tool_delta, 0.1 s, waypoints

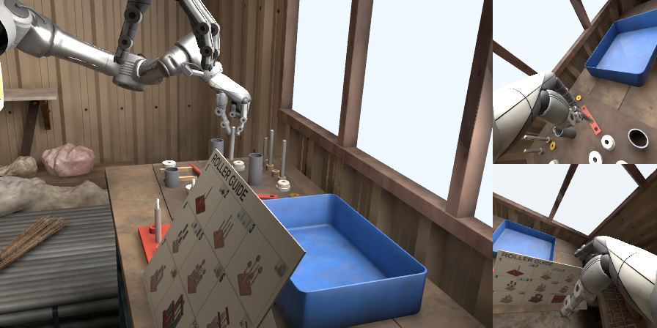R -110 99 718, 0 100 0, 100 0 -8, 104, tips 9 -10 133, 25 112 135, 7 113 135, -11 113 131. L -22 362 1287, 1 100 1, -98 1 20, 0, tips 17 -40 134, 17 -62 135, 7 -49 68, -11 -47 60. Base. Camera 569, 1 33 94, 100 -4 0

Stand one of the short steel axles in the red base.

R500500500500500498500 L598531499500501498500t501486496i502514495m500500501r500500500 B500500500
